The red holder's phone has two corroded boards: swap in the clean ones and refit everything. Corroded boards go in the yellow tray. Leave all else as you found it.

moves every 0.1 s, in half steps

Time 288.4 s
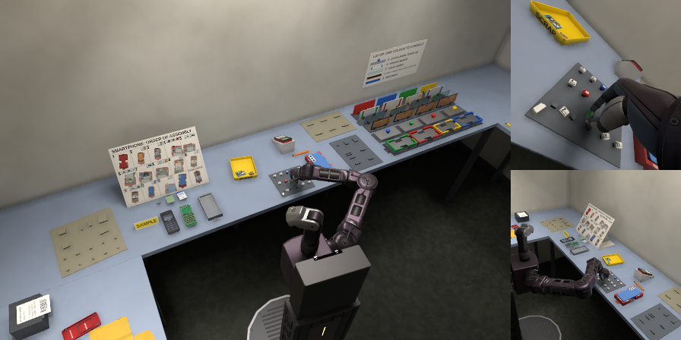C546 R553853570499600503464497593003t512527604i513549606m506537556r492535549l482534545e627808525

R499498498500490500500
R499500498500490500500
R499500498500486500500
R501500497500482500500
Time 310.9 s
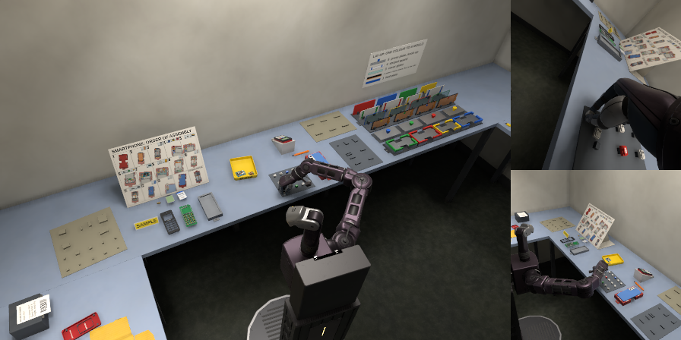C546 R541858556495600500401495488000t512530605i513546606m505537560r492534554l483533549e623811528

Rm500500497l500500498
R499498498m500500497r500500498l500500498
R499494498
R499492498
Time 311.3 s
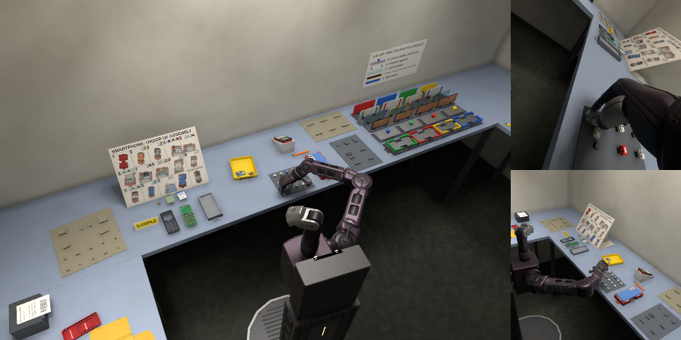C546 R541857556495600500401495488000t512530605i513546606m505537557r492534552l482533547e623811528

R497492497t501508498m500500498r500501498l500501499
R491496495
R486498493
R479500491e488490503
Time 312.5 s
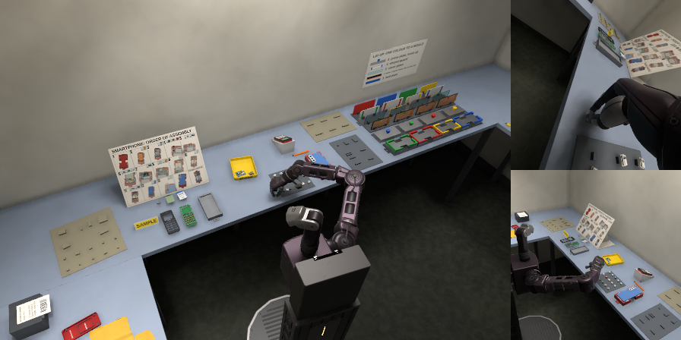C546 R530857551495600500401495488000t512530605i513546606m505537556r492534550l482534546e615808530

R492502497
R497504497
R499506496
R499506498
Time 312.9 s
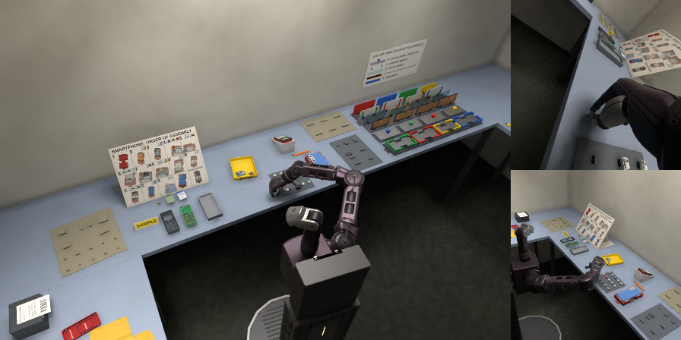C546 R529858551495600500401495488000t512530605i513546606m505537556r492534550l482534546e615808530

R499504498
R499504498
R499504498
hold
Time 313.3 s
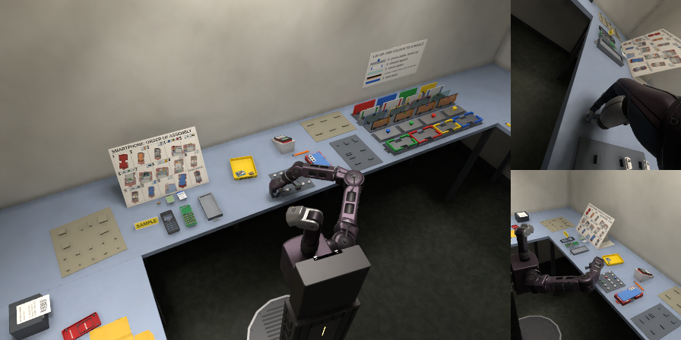C546 R529859551495600500401495488000t512530605i513546606m505537556r492534550l482534546e615809530

hold
hold
Rt501505499i501495499
Rt500501500i500499500
Rt500498500i500501500
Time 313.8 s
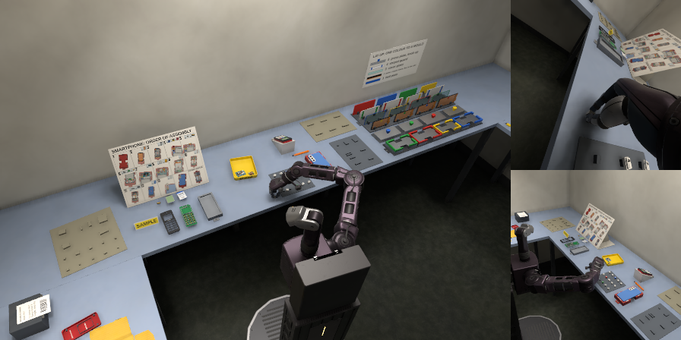C546 R529859551495600500401495488000t512529605i513547606m505537555r492534550l482534546e615809530

Rt500496500i500503500
Rt500493499i499507499m500500501r500500501
Rt500492500i499509499m500499503r500500502l500500501
Rt500492499i499506499r500500503l500500502
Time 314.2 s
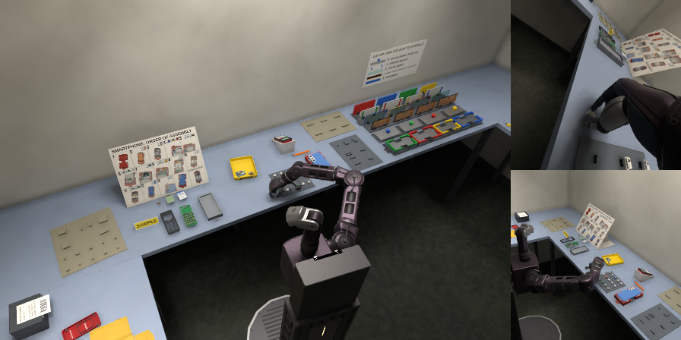C546 R529859551495600500401495488009t512523605i513554605m505536557r492534551l482534546e615809530

Rm500499503
Rm500499503
Rt500502500m500500502r500500502l500500501
R499496498t500504500m500500502l500500501
R499490498m500501501
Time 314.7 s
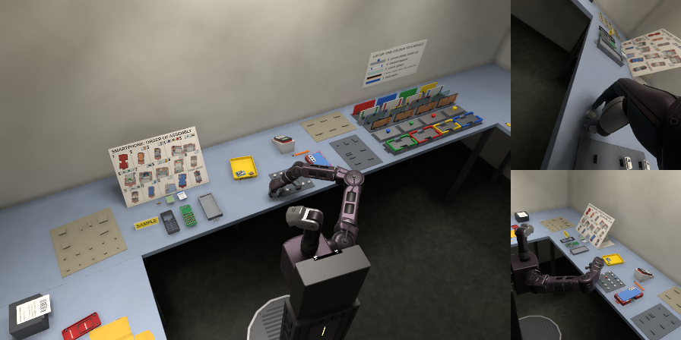C546 R529859551495600500401495488012t512521604i513556605m505535560r492534554l482534548e615809530

R499484498m500501501r500499501l500499502
R499480496m500501501
R499480496500502500500m500501501
R499486498501508497500e500476494
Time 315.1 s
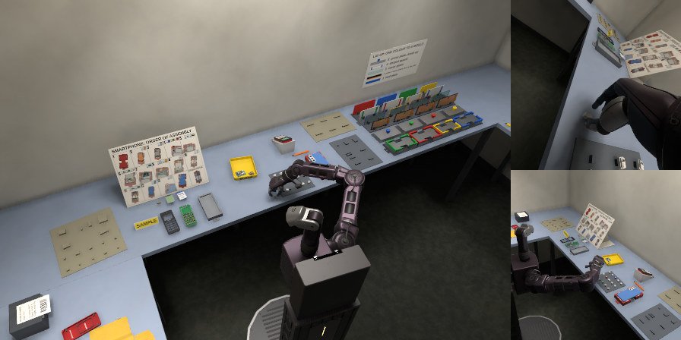C546 R529855551495600500401495489010t512523604i512556605m505536562r492533555l482533550e615807530

R497494499505516496500e501470491
R497498497507524495500
R498498494509530494500t500498500i500502500
R498498494510534492500
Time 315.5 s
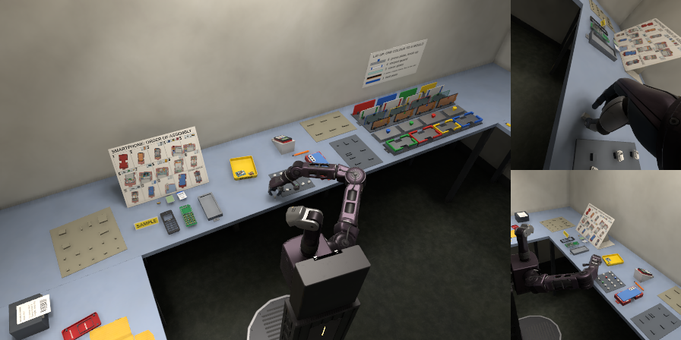C546 R529855551498600504400498504011t512523604i512556605m506537562r492533555l482533550e615801528

R497498497512538491500
R497498497510538492500
R499500496510538492500
R499500496510538492500e477466490
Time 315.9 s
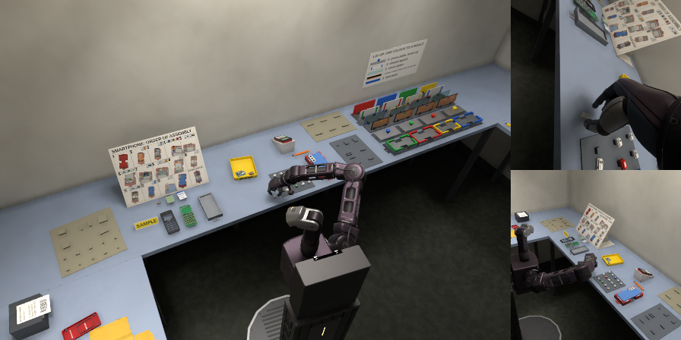C546 R529855551506599510404502529013t512521604i513558605m505537562r492533555l482533550e611790525

R497500497512538491500e478482498
R497498497510540494500
R495498498512540493500e470486499
R497498497512540493500
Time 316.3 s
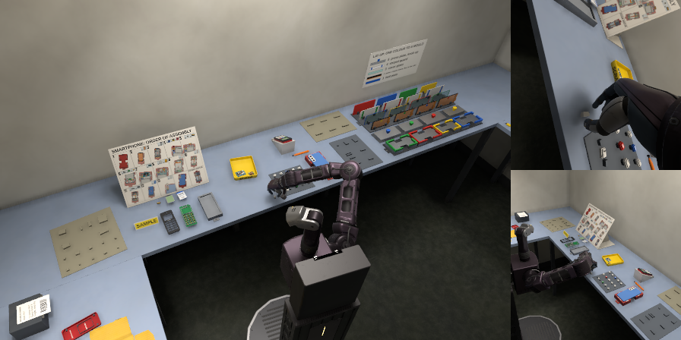C546 R529855551514598515415504553013t512521604i513558605m505537562r492533555l482533550e606787524

R497500497510538492500
R497500499510538492500
R496500500512538491500
R495498498512538493500
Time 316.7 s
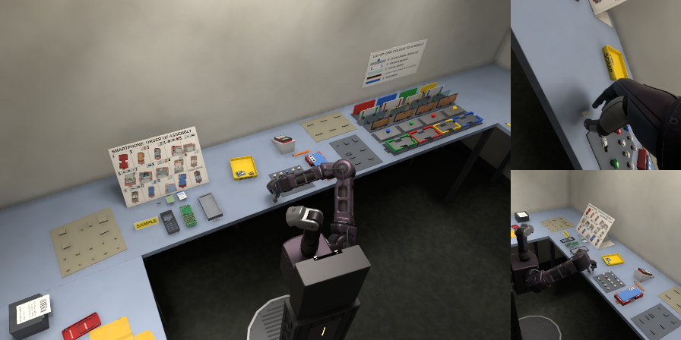C546 R529855551524596517432503573013t512521604i513558605m505537562r492533555l482533550e597784523

R497498497510536494500e449482490
R499500496509532494500
R497500499508530493500
R497500499508530493500e447486485
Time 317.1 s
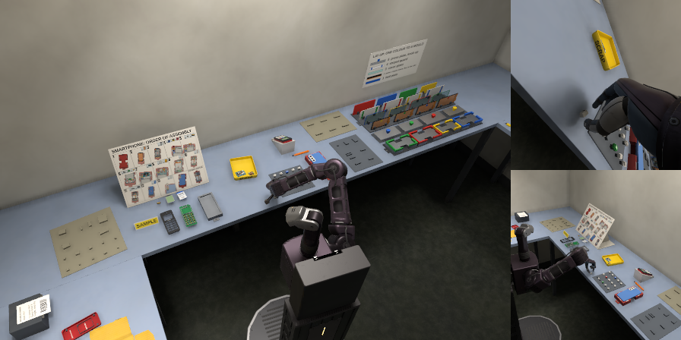C546 R529855551531593517451501587013t512521604i513558605m505537562r492533555l482533550e587781522

R497500499510532492500
R497500497510536492500
R497500497510536492500e444498488
R497502499508530493500e445492481
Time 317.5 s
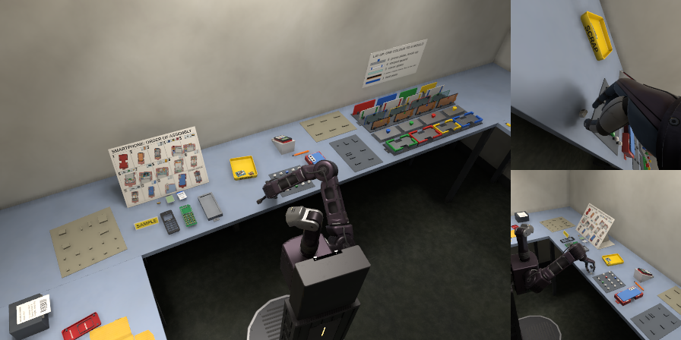C546 R529855551540591514473497596013t512521604i513558605m505537562r492533555l482533550e576780519

R497500499509524494500e452488476
R497502499506516498500
R499502498504510499500
hold
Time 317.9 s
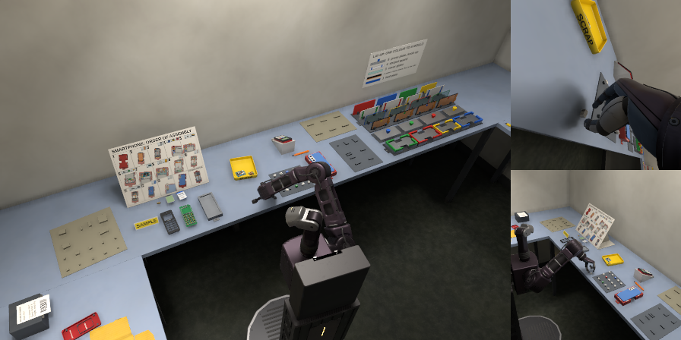C546 R529855551544589512485494599013t512521604i513558605m505537562r492533555l482533550e570778516

hold
hold
R499504498
R499510498
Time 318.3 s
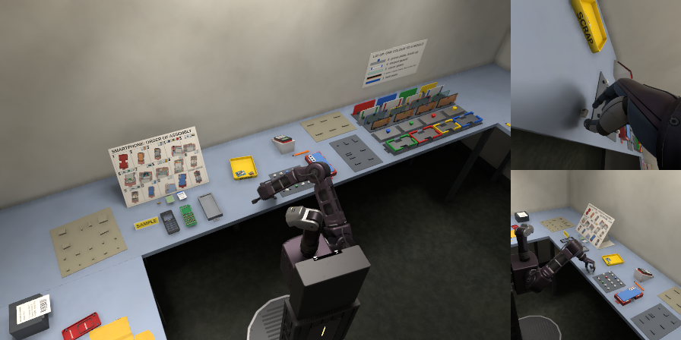C546 R529856551544589512485493599013t512521604i513558605m505537562r492533555l482533550e569779516

R499514498
R499512498
R499510498
R499508498
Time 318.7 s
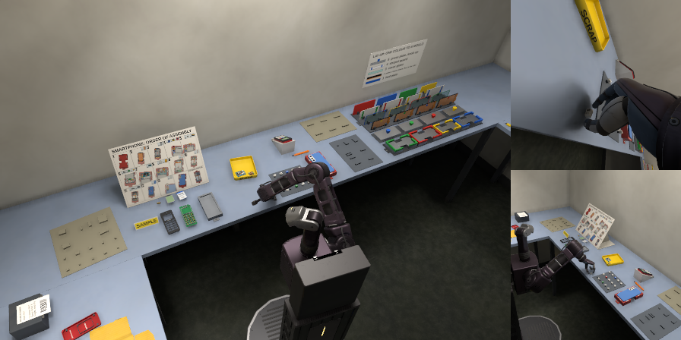C546 R529858551544589512485493599013t512521604i513558605m505537562r492533555l482533550e569780517

R499506498
R499504498
hold
R501502497t501500501
Rt501499501
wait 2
R500502500497500499500
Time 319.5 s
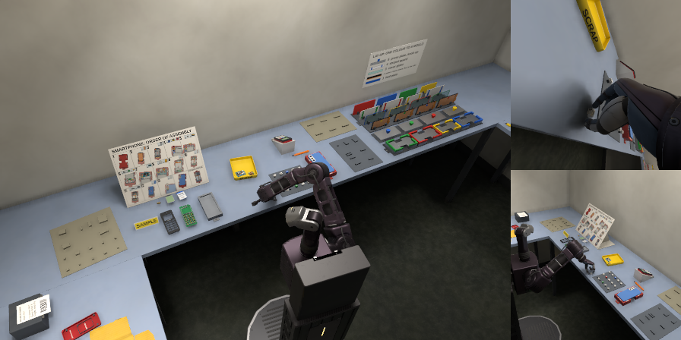C546 R529859551544589512485494599012t512522604i513558605m505537562r492533555l482533550e568781517

R500500500t501504500i500496500
hold
Rt501505500i500496500
R499500498500500500500t500504500i500495500
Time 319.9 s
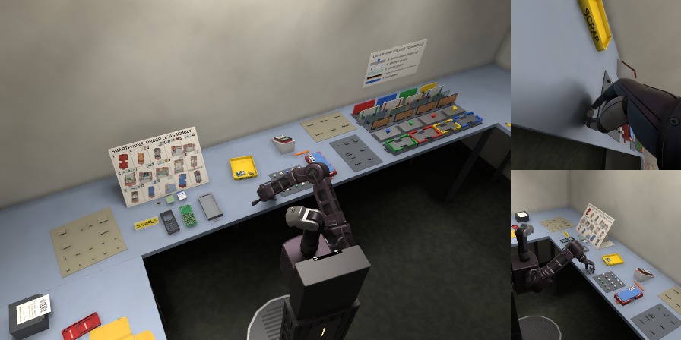C546 R529859551544589511485495599007t512525604i513554605m505537562r492533555l482533550e568781517

Rt500504500
Rt501504500i501495500
Rt501502499i500498499
Rt501506498i501494498m500500498r500501498l501500498
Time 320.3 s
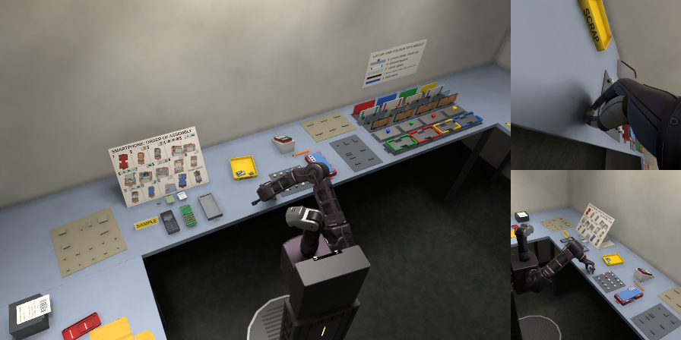C546 R529859551545589511485495599004t512527605i513552606m505537562r492533555l482533550e568781517

Rm500500497r500500497
Rt501505499i501496499
Rm500500497r500500498l500500498
hold
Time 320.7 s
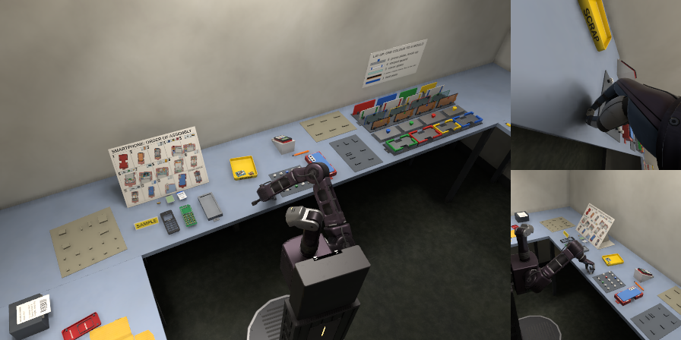C546 R529859551544589511485495599004t512528604i513551605m506537559r492534552l482533547e568781517

Ri500495499
hold
Rr499501499
hold
R500498500
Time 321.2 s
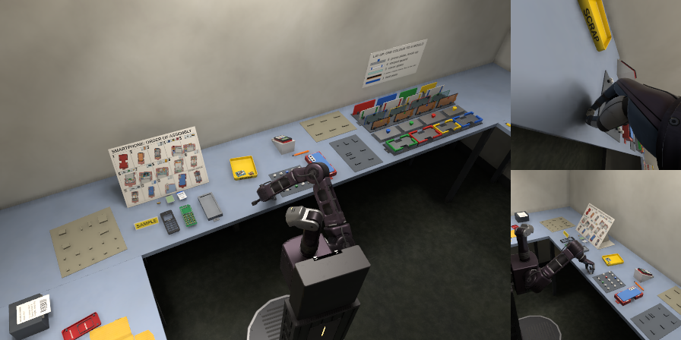C546 R529859551544589511485495599004t512528604i513551606m506537558r491534551l482533547e568781517

R500496500
R499494498
R499494498
R499494498
